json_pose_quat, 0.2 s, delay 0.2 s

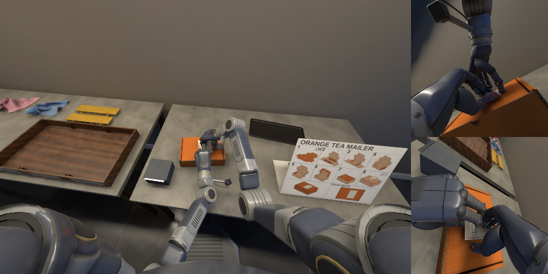R 538 -20 889, -1 -2 -100, 42 91 -2, 45, tips 15 16 124, 22 75 125, 5 76 125, -13 79 122, -28 80 109. L 506 0 903, 84 5 -54, -54 -7 -84, 19, tips 15 -28 125, 24 -62 125, 6 -61 125, -10 -42 60, -22 -40 55. Base. Head 0 52. Camera 106 0 1525, 62 0 -78, 0 -100 0
{"right": {"position": [0.538, -0.020, 0.889], "rotation": [0.002, -0.217, -0.976, 0.012], "gripper": 0.045, "thumb": [0.015, 0.016, 0.124], "index": [0.022, 0.075, 0.125], "middle": [0.005, 0.076, 0.125], "ring": [-0.013, 0.079, 0.122], "little": [-0.028, 0.080, 0.109]}, "left": {"position": [0.506, 0.000, 0.903], "rotation": [0.341, -0.650, 0.591, -0.334], "gripper": 0.019, "thumb": [0.015, -0.028, 0.125], "index": [0.024, -0.062, 0.125], "middle": [0.006, -0.061, 0.125], "ring": [-0.010, -0.042, 0.060], "little": [-0.022, -0.040, 0.055]}, "base": [0.000, 0.000, 0.000], "head": [0.000, 0.899]}

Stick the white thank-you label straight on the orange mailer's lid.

{"right": {"position": [0.537, -0.025, 0.878], "rotation": [0.006, -0.219, -0.975, 0.026], "gripper": 0.048, "index": [0.019, 0.075, 0.125], "middle": [0.004, 0.082, 0.127], "ring": [-0.013, 0.079, 0.121], "little": [-0.028, 0.081, 0.109]}, "left": {"position": [0.504, -0.001, 0.917], "rotation": [0.340, -0.650, 0.592, -0.334], "gripper": 0.009, "thumb": [0.014, -0.031, 0.124], "middle": [0.006, -0.062, 0.125], "ring": [-0.010, -0.041, 0.065], "little": [-0.022, -0.040, 0.058]}}
